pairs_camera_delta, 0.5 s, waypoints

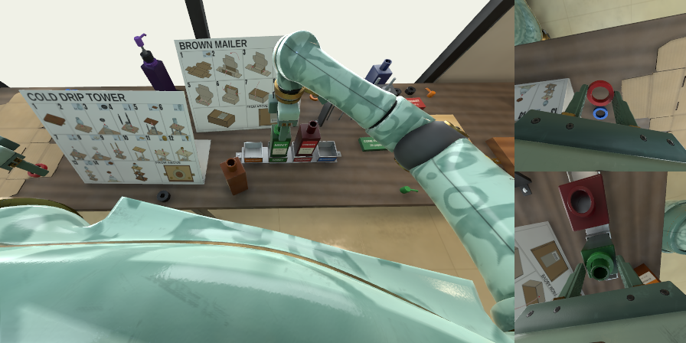R 74 -131 520, 0 43 90, 2 90 -43, 56. L -688 -7 532, 0 43 90, -93 -33 16, 44. Base. Camera 568, 0 -43 -90

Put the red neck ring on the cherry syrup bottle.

R: position x=+1 y=-3 z=-8 rotation rx=+0.1 ry=+0.1 rz=+0.0 grip=+1 | L: position x=+0 y=-1 z=-1 rotation rx=-0.1 ry=+0.1 rz=+0.0 grip=-1 | base forward=+0 left=+0 turn_left=+0.0
